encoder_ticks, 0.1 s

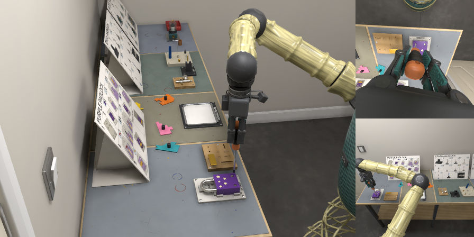R joints 115 22 92 107 -64 -95 -91, 584 86 206, -1 -1 -100, 5 100 -1, 30. Torso joints 477. Base. Camera 679 1081 930, 7 -83 -56, -100 -8 -1
3356,2301,3100,3262,1319,965,1009,30,477,0,0,2048

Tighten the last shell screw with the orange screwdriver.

3321,2297,3142,3262,1293,931,741,21,478,0,0,2048
